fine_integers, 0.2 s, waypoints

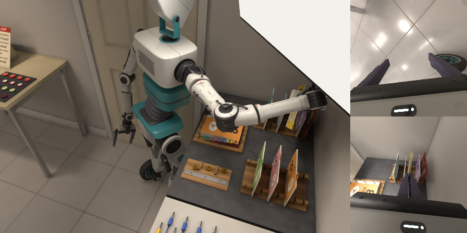R 392 -558 1146, 61 51 -61, 60 -80 -7, 4. L -181 326 393, -34 0 -94, 94 3 -34, 128. Base. Camera -532 -1039 1860, 38 64 -67, 85 -53 -2
39169,-55828,114645,-24368,-7662,-11595,362,-18109,32621,39287,-20037,-20552,3480,12800,0,0,0

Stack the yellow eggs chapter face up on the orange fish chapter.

36874,-54239,114582,-23651,-6084,-11481,0,-18120,32659,39291,-20034,-20553,3485,12800,-2,-3,1
